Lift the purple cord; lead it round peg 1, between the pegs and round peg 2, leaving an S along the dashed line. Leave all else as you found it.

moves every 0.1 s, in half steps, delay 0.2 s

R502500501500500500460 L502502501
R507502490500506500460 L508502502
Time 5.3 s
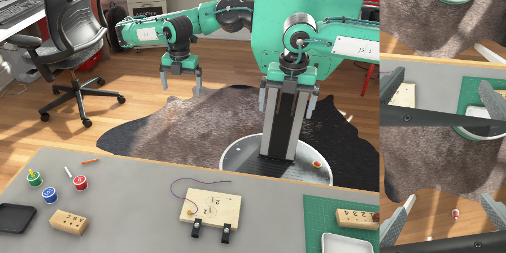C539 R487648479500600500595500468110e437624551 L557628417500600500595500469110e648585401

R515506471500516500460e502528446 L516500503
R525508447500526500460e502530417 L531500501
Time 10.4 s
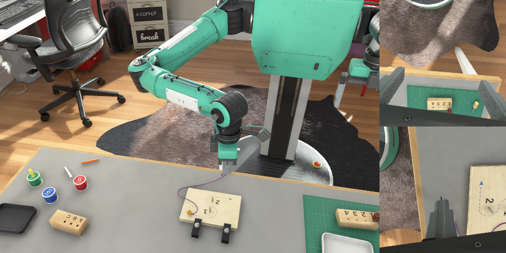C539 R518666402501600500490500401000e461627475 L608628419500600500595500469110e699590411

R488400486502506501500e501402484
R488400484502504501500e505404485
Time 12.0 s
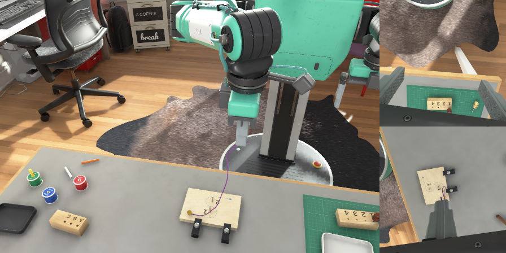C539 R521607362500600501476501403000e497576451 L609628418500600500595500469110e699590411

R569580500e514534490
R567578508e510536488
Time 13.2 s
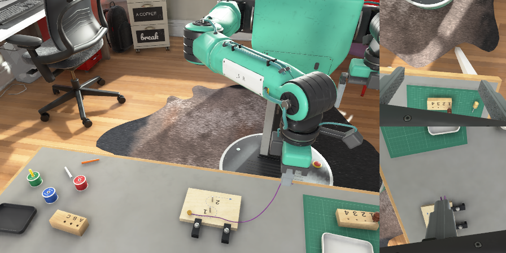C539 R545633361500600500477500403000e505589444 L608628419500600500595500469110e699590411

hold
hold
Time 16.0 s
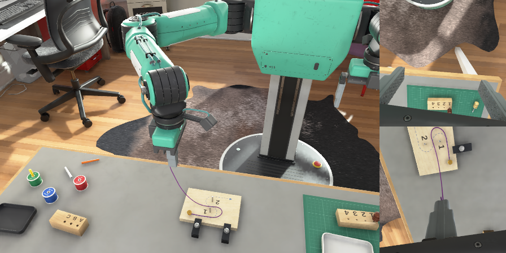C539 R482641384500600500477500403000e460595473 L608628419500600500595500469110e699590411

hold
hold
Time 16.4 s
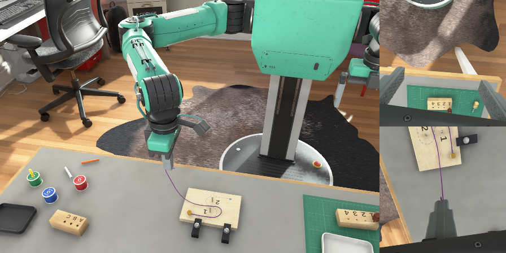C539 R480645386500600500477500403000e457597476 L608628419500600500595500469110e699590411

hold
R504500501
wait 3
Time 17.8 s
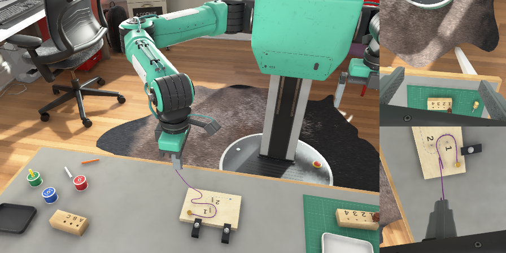C539 R488645387500600500476500403000e458597475 L608628419500600500595500469110e699590411

R592502486e542492459
R591508482
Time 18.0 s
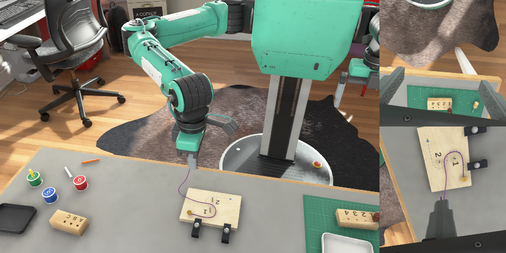C539 R498646387499600500477500403000e461597472 L608628419500600500595500469110e699590411

R587514481
R587524483
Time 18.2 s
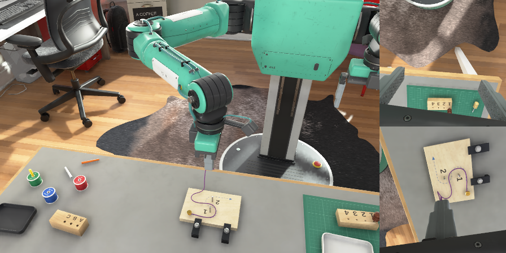C539 R508646385499600500477500403000e465596468 L608628419500600500595500469110e699590411

R582536485
R576548490
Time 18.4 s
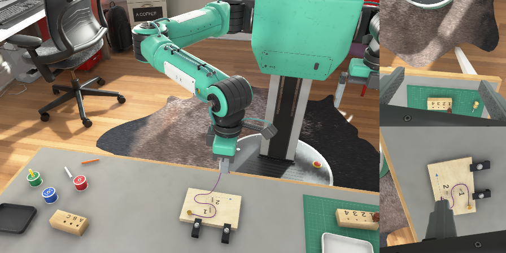C539 R517647383500600500477500403000e470597463 L608628419500600500595500469110e699590411

R566562497e538524472
R556572502
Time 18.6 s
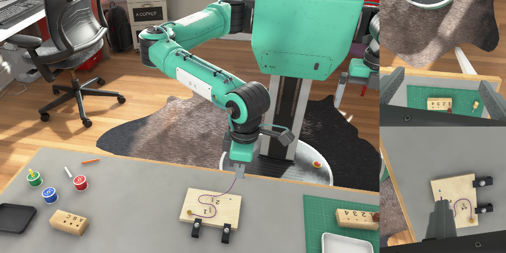C539 R526651381500600500476500403000e475599459 L608628419500600500595500469110e699590411

R547580502
R542582500
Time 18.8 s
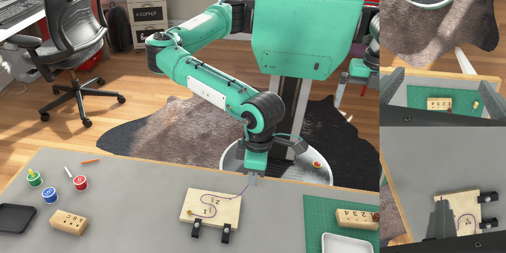C539 R533657380499600500476500403000e479601456 L608628419500600500595500469110e699590411

R534570498
R528554496
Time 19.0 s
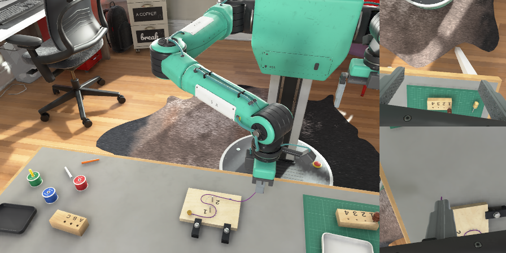C539 R539665380500600500477500403000e482605454 L608628419500600500595500469110e699590411

R520538498
R511526497
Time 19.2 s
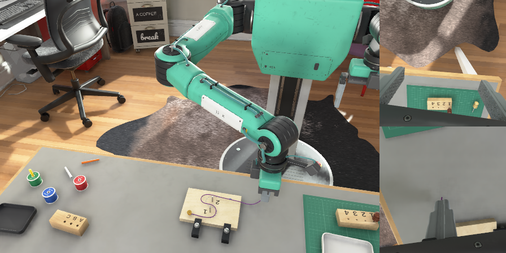C539 R542673380500600500476500403000e485610452 L608628419500600500595500469110e699590411

R504514499e507498496
Re505496497
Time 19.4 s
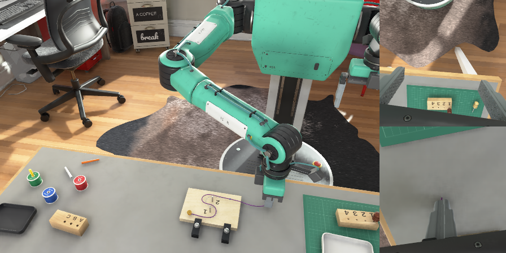C539 R545677379500600500476500403000e487612451 L608628419500600500595500469110e699590411

hold
hold
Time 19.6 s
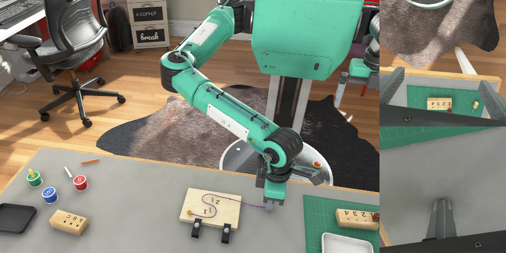C539 R545679379500600500476500403000e488613451 L608628419500600500595500469110e699590411

hold
hold
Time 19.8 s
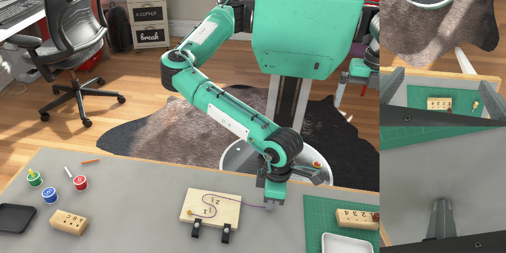C539 R545679379500600500476500403000e488612451 L608628419500600500595500469110e699590411

hold
hold
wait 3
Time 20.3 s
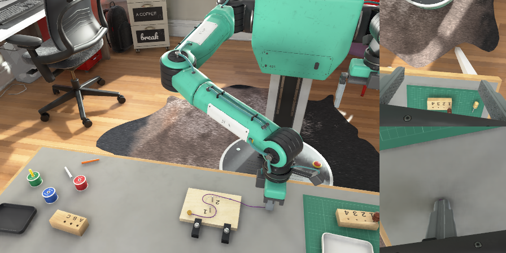C539 R545679379500600500476500403000e488613451 L608628419500600500595500469110e699590411

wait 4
R499500502500500500540
hold
hold
hold
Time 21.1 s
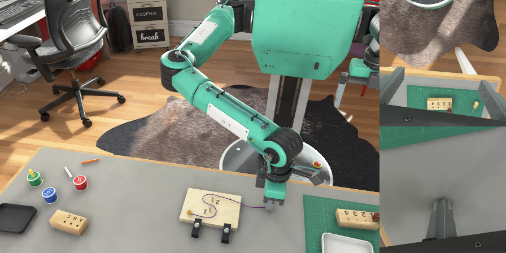C539 R545679379500600500476500403004e488613451 L608628419500600500595500469110e699590411

hold
hold
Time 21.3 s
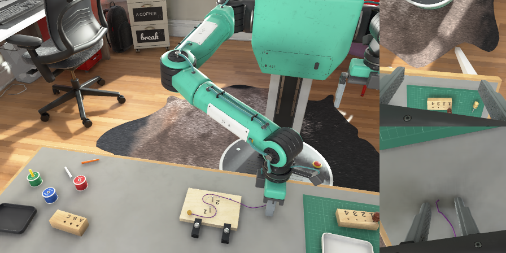C539 R545679379500600500476500403040e488613451 L608628419500600500595500469110e699590411

R499498502
R499488502
R499472502
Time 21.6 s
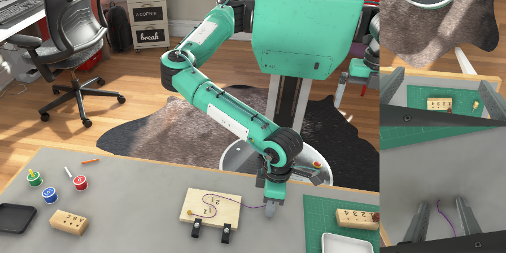C539 R545679379500600500476500403040e488613451 L608628419500600500595500469110e699590411

R499448502
R501428502
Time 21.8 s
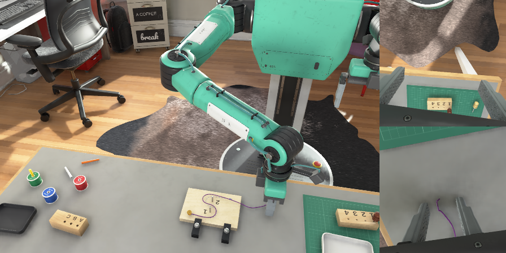C539 R545677379500600500476500403040e488612451 L608628419500600500595500469110e699590411

R501408504e498450499 Le500500500
R499406504e500450500
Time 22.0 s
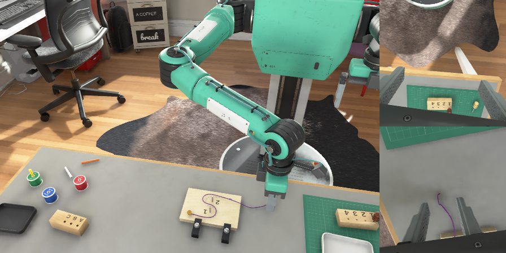C539 R545671379500600500477500403040e487610451 L608628419500600500595500469110e699590411

R498422501e501456502
R499450502
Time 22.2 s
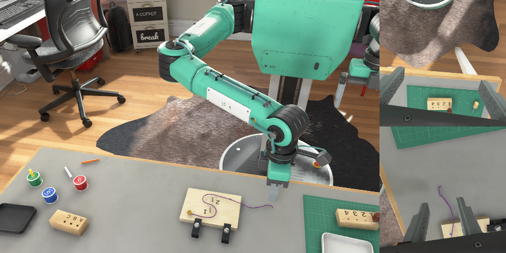C539 R545661379500600500477500403040e487605451 L608628419500600500595500469110e699590411

R499478502
hold
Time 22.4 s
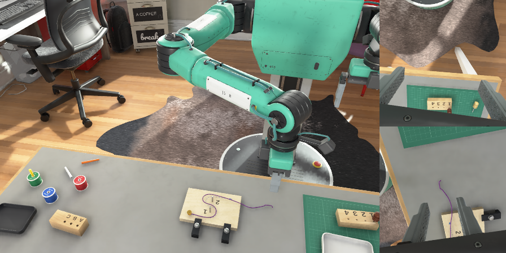C539 R545653379500600500477500403040e487600451 L608628419500600500595500469110e699590411

R499500502
hold
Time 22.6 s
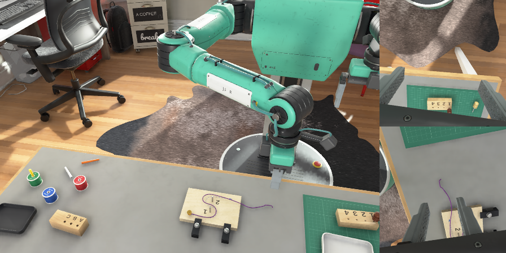C539 R545651379500600500477500403040e487598451 L608628419500600500595500469110e699590411

hold
hold
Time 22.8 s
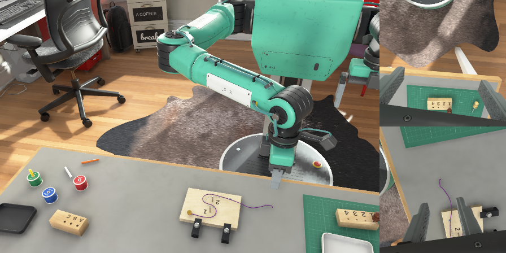C539 R545651379500600500476500403040e487598451 L608628419500600500595500469110e699590411

hold
hold
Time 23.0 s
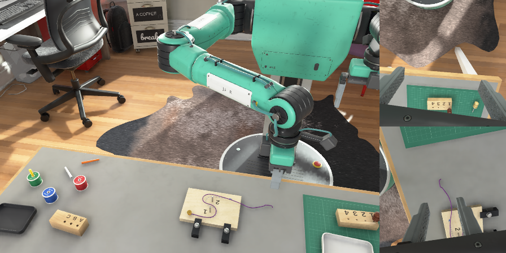C539 R545651379500600500477500403040e487598451 L608628419500600500595500469110e699590411

hold
hold
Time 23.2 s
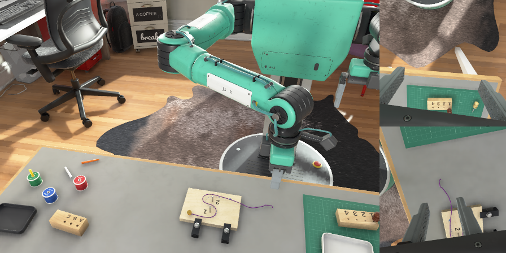C539 R545651379500600500477500403040e487598451 L608628419500600500595500469110e699590411

done
